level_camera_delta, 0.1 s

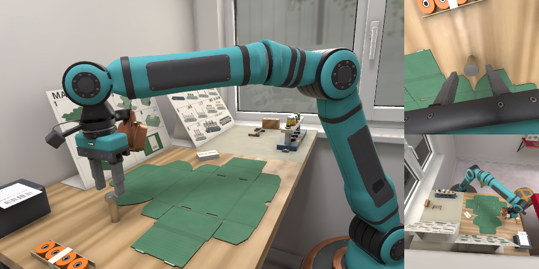R -220 243 497, 1 100 0, -87 0 50, 52. Camera 331, -2 27 96, 100 7 0

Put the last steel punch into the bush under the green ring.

R501517501499499500500
